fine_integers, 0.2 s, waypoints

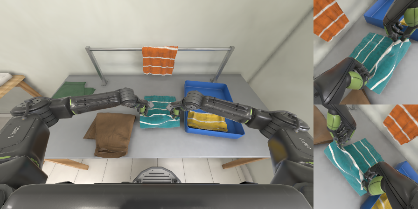R 432 -103 100, -22 1 -97, 92 34 -21, 0, tips 17 45 121, 22 58 125, 4 55 124, -13 53 122, -27 54 110. L 449 77 100, -22 1 -98, -91 35 21, 0, tips 15 -48 121, 22 -55 125, 4 -56 124, -12 -52 122, -28 -54 109. Base. Head 0 52. Camera 99 0 651, 61 0 -79, 0 -100 0
43193,-10300,10045,-16948,-24098,1841,0,1718,4538,12112,2164,5817,12516,418,5508,12397,-1250,5312,12166,-2736,5436,10953,44867,7697,9992,16848,-24310,-1953,0,1525,-4789,12118,2190,-5489,12454,447,-5625,12425,-1236,-5207,12196,-2804,-5389,10918,0,0,0,4,9085

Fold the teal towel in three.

45550,-10612,9444,-16768,-23839,2127,0,1732,5808,11525,2059,4677,12103,453,5249,12239,-1252,5352,12169,-2729,5432,10954,47212,7385,9395,16622,-23988,-2307,0,1746,-5747,11639,2078,-4666,12124,393,-5389,12296,-1237,-5201,12197,-2797,-5386,10919,-5,5,1,7,9087
